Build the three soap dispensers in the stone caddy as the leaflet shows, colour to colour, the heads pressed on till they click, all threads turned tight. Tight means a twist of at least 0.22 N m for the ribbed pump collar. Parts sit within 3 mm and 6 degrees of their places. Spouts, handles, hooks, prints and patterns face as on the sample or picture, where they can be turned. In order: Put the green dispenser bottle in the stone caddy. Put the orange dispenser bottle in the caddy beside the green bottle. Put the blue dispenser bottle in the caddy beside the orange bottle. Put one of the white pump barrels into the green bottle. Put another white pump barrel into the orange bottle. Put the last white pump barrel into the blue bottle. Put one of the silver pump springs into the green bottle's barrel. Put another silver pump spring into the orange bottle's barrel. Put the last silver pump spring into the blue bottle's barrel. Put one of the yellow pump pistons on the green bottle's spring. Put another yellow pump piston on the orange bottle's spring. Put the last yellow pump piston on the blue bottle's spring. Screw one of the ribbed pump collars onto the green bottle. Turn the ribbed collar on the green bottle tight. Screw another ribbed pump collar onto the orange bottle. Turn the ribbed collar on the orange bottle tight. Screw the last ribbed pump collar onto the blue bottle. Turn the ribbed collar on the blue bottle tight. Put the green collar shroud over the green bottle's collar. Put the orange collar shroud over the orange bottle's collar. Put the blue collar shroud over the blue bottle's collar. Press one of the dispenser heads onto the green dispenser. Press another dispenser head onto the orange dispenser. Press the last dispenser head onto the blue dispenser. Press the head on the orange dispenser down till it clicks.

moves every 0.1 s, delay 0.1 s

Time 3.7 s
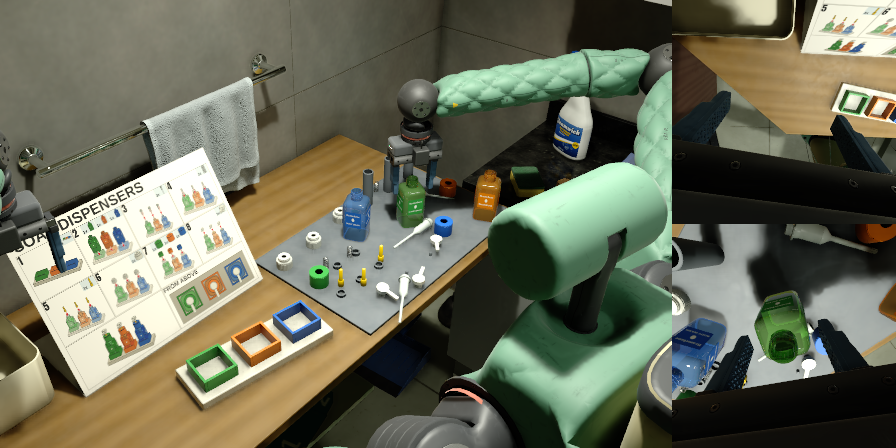C536 R540716577500600500596500527072e666643572 L385662437500600500580500560110e406662326

R502507499
hold
hold
R501499500
hold
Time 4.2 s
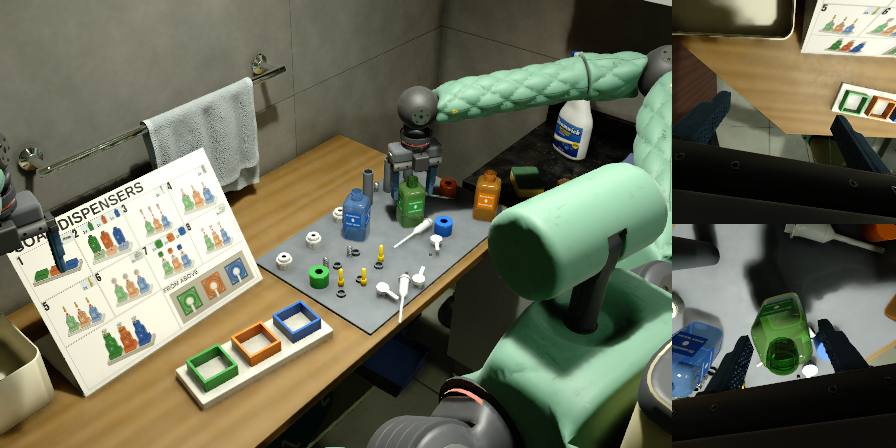C536 R541718577500600500596500527072e666644573 L385662437500600500580500560110e406662326

hold
R501499500500500500496
hold
R502499500500500500496
hold
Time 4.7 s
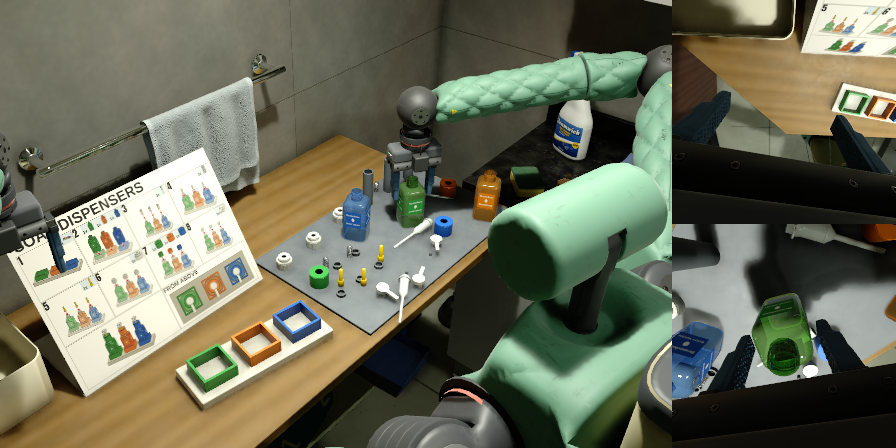C536 R541718577500600500596500527064e666644573 L385662437500600500580500560110e406662326

R501499500500500500496
hold
R501499499500500500496
hold
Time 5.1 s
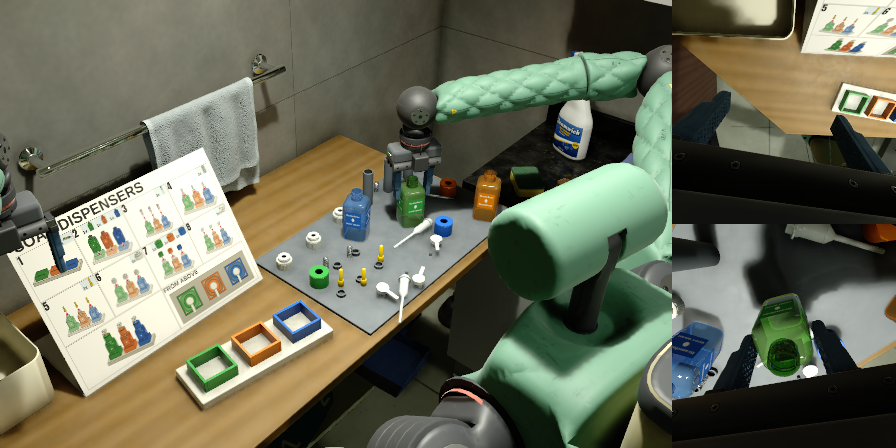C536 R541718577500600500596500527056e666644573 L385662437500600500580500560110e406662326

R502498500500500500496
hold
R501499500500500501496
hold
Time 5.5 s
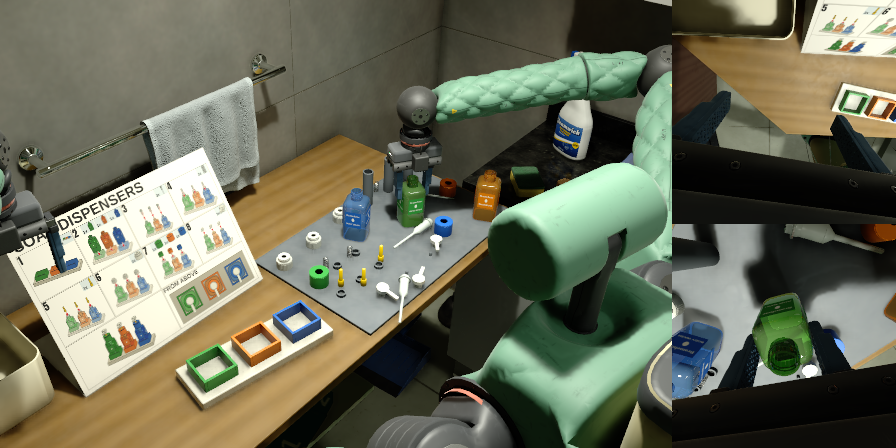C536 R541718577499600500596501527052e666644573 L385662437500600500580500560110e406662326

R502496500500500500496
R502489500
R500477499
R499464497500500500506e495486496
